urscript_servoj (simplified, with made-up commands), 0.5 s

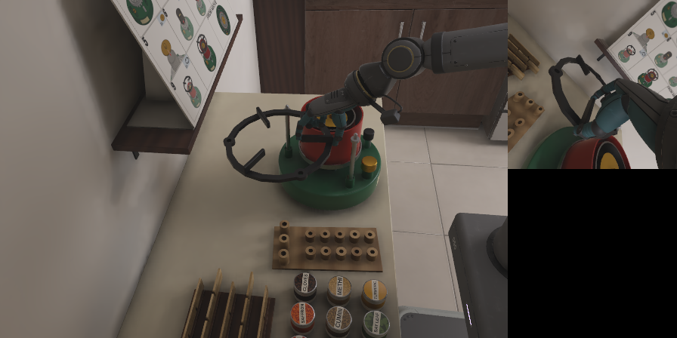R joints -20 -11 -39 118 19 28 -36, 472 -104 245, 17 0 -99, 99 1 17, 38, tips 13 5 105, 14 73 106, 5 38 53. Torso joints 498. Base. Camera 451 492 775, 17 -68 -71, -98 -16 -9
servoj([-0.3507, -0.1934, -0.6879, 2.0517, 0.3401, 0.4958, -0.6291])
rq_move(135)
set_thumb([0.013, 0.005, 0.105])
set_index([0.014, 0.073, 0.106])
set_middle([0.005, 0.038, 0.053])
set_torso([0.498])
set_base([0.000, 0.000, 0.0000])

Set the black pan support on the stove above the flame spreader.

servoj([-0.2685, -0.4278, -0.8247, 2.0519, 0.2196, 0.6934, -0.7483])
rq_move(182)
set_thumb([0.015, 0.034, 0.100])
set_index([0.016, 0.045, 0.100])
